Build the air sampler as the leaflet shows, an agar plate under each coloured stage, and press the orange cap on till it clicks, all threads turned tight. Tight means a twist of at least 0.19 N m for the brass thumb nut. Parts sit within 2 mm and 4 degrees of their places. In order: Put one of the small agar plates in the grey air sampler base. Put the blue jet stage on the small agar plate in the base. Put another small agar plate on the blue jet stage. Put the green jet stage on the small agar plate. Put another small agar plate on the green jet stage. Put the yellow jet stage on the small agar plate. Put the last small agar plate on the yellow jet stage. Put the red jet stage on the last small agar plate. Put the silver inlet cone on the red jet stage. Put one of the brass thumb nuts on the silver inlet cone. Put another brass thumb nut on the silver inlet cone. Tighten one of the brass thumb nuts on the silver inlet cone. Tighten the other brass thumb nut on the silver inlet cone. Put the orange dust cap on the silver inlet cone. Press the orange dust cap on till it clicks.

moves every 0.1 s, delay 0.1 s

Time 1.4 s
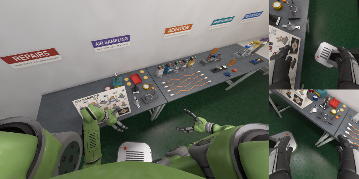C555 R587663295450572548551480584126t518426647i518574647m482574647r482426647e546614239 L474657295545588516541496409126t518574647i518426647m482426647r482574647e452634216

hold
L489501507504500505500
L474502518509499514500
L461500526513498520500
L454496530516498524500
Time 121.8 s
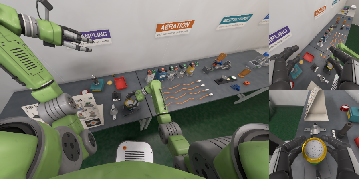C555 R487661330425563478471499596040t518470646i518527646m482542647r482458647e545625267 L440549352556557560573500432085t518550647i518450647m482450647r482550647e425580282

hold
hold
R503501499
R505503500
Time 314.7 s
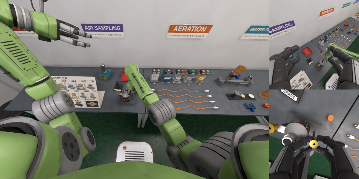C555 R495658352500600500587500549013t518485647i518515646m482514647r482485647e528592282 L440544352556557560573500432085t518550647i518450647m482450647r482550647e425575282

R501499499500442501500
R501500499500442500500
R501499499500442500500
R501499498500442500500
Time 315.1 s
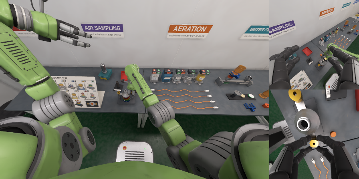C555 R496658353501600500519500598013t518485647i518515646m482514647r482485647e528596282 L440544352556557560573500432085t518550647i518450647m482450647r482550647e425575282

R501499499500442501500
R501500499500443500500
R501499499500442500500
R500499499500442500500
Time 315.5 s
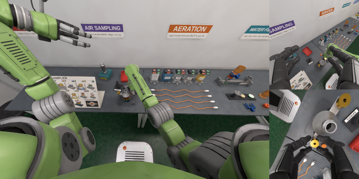C555 R496658352501600500438500579013t518485647i518515646m482514647r482485647e528599282 L440544352556557560573500432085t518550647i518450647m482450647r482550647e425575282

R501500499500442500500
R501500499500442500500
R500500498500442500500i500501501
R500499499500442500500
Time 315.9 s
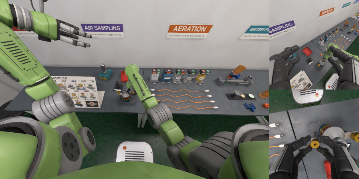C555 R495658352500600500400500504013t518485647i518514646m482514647r482485647e528603282 L440544352556557560573500432085t518550647i518450647m482450647r482550647e425575282

R501499499500442500500
R502499499500442500500
R501500498500441500500
R501499499500442500500
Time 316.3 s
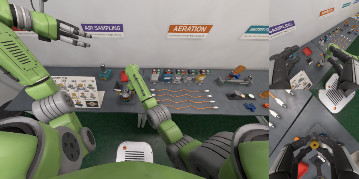C555 R496658352500600500432500427013t518485647i518515647m482514647r482485647e528606283 L440544352556557560573500432085t518550647i518450647m482450647r482550647e425575282

R500499499500442500500
R500499499500442500500
R501500499500442500500t500506500i500494500m500495500r500505500
R500500499500442500500
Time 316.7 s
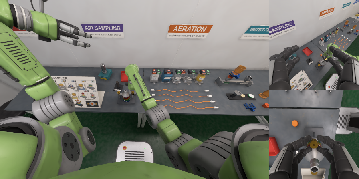C555 R495658352500600500512500401013t518486647i518515647m482514647r482485647e528609284 L440544352556557560573500432085t518550647i518450647m482450647r482550647e425575282

R500500499500455501500t500506500i500494500m500495500r500506500
R500500499500478501500t500506500i500494500m500495500r500506500
R502500499501507500500i500494500m500495500r500506500
R503499499501535500500t500502499i500497499m500498499r500502499
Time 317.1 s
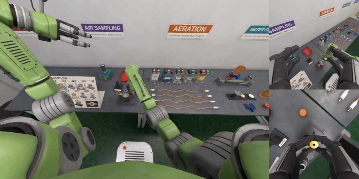C555 R495658352500600499558500419000t518493647i518508647m482508647r482492647e528612284 L440544352556557560573500432085t518550647i518450647m482450647r482550647e425575282

R503499498500553500500t500512494i500483492m500484493r500516492
R502499498500558500500t500521489i500472483m500472484r500527484
R502499499500559500500t500529482i500461472m500461473r500538473
R502499499500558500500t500531478i500458466m500461468r500539469
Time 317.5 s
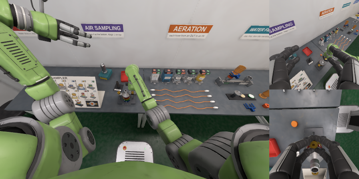C555 R495658352500600500487500401000t518495646i518505647m482504646r482497645e528609283 L441544352556557560573500432085t518550647i518450647m482450647r482550647e425575282

R503499499500559500500t500530479
R503499498500559500500i500458467
R503499498500559500500
R502499498500558500500r500538470
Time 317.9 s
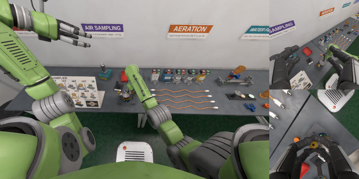C555 R495658352499600500416500446000t519496646i518505646m482505646r482498645e529605282 L441544351556557560573500432085t518550647i518450647m482450647r482550647e426575282

R502499497500558500500m500459468
R501499497500559500500r500536471
R502499498500559500500
R502499498500559500500
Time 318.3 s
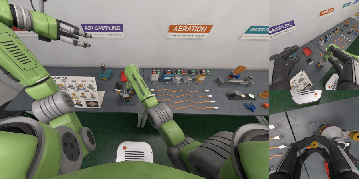C555 R495658352500600501404500528000t519497645i518504646m482506646r482499644e529601281 L441544351556557560573500432085t518550647i518450647m482450647r482550647e425575282

R500499498500558500500
R500499498500558500500
R500499499500558500500
R500500499500559500500
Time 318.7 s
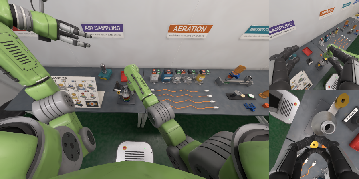C555 R495658352501600500459500591000t519498645i518504646m482507647r482500644e528596282 L440544351556557560573500432085t518550647i518450647m482450647r482550647e425575282

R500500499500559501500i500459467
R500499500500558501500m500457466
R501499500500558500500
R500499499500559500500
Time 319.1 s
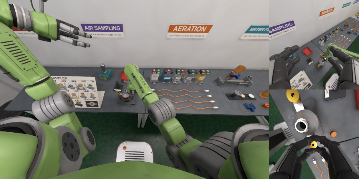C555 R495658353500600499543500590000t519498645i518506647m482508648r482500643e528591283 L440544351556557560573500432085t518550647i518450647m482450647r482550647e425575282

R500499499501558500500
R500499500501558500500
R499499500500558500500
R499499499500559501500
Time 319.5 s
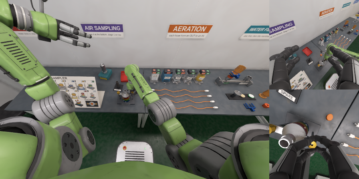C555 R495658353501600499596499526000t519498645i518506647m482508648r482500643e528590283 L440543352556557560573500432085t518550647i518450647m482450647r482550647e425575283

R498499499501546500500t499525483i500461470m500459470r500531477
R498499500501524500500t499511492i500477485m500476484r500515490
R499499500t499495499i500499497m500498496r500494501
Rt500489502i500508500m500506499r500485504
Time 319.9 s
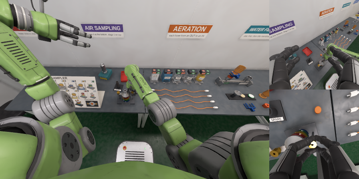C555 R495658352500600500596500473000t519496645i518506647m482509647r482500643e528590283 L440544352556557560573500432085t518550647i518450647m482450647r482550647e425575283

Rt500490502r500486504
Ri500507501r500487503
Rt499495501r500491502
R499499500500487500500t499498500
